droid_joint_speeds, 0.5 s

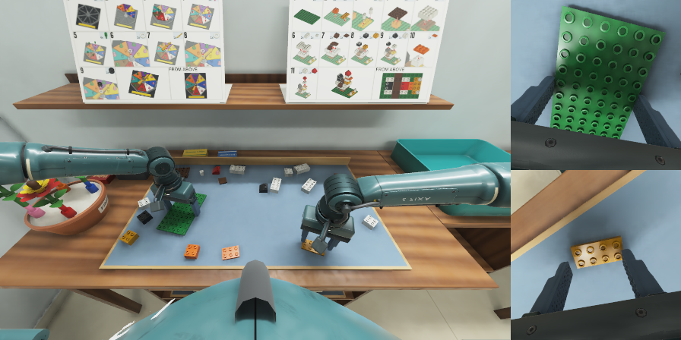R joints 90 49 -111 127 -104 73 -80, 335 -173 42, 0 -1 -100, 33 94 -1, 61. L joints 97 48 -121 102 89 -63 40, 451 245 28, 1 0 -100, 22 98 0, 95. Torso joints 336. Base. Head 0 42. Camera 113 0 510, 74 0 -67, 0 -100 0

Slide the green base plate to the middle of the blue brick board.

[0.00, 0.00, 0.00, 0.00, 0.00, 0.00, 0.00, 0.45, -0.05, -0.22, 0.08, 0.00, -0.01, -0.03, -0.44, 0.23, 0.000, 0.000, 0.000, 0.000, 0.00, 0.00]
